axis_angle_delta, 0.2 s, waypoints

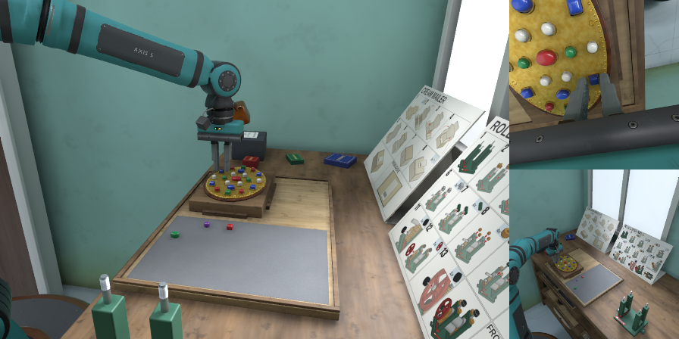R 336 514 73, 0 0 -100, -93 -36 0, 17. Camera 858 -190 389, -48 80 -35, 86 52 1

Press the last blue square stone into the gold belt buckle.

position: 0.0 0.0 3.9; gripper: 5.6
